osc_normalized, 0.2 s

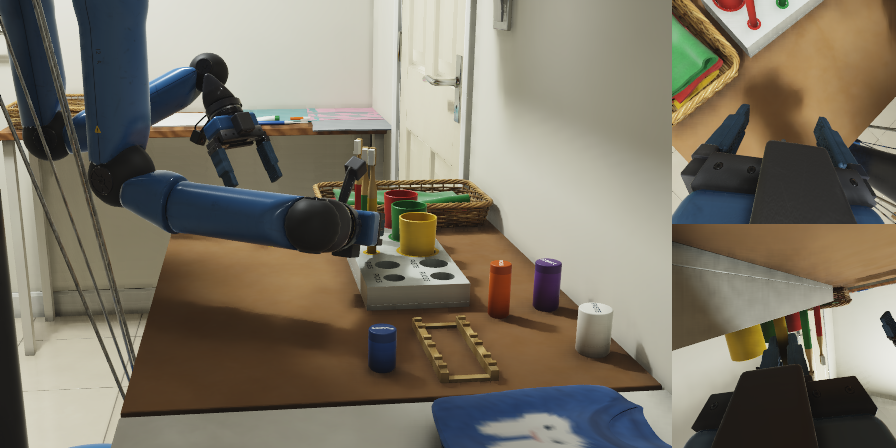R 411 -369 80, 83 49 -26, -50 86 0, 14. L 377 -58 106, 8 -57 -82, -99 -15 0, 94. Base. Camera -384 -1379 447, 56 78 -27, 81 -58 0

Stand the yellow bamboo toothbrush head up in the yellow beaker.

[0.001, -0.001, -0.029, 0.000, 0.000, 0.000, 0.82, 0.000, 0.000, 0.000, 0.000, 0.000, 0.000, -0.99, 0.000, 0.000, 0.000]
